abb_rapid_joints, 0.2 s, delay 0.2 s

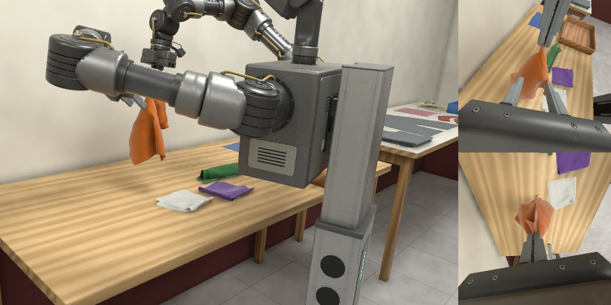R joints 127 9 -110 81 -69 41 82, 557 -51 1146, 2 20 -98, -100 8 0, 2. L joints 102 30 -90 92 -47 33 75, 564 31 1103, -7 -76 -64, -100 9 0, 44. Torso joints 703. Base. Camera -280 1061 1346, 42 -86 -28, -89 -46 7
T_ROB_R: MoveAbsJ [127.4,9.1,-109.8,81.2,-68.8,40.7,82.0], vmax, fine, tool0;
T_ROB_R: g_MoveTo 1.9;
T_ROB_L: MoveAbsJ [102.0,30.4,-90.2,91.6,-46.8,32.7,75.1], vmax, fine, tool0;
T_ROB_L: g_MoveTo 44.4;
Set_torso [702.9];
Set_base [0.0,0.0,0.0];

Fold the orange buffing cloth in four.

T_ROB_R: g_MoveTo 0.0;
T_ROB_L: MoveAbsJ [100.0,37.8,-88.6,91.7,-45.7,38.2,71.0], vmax, fine, tool0;
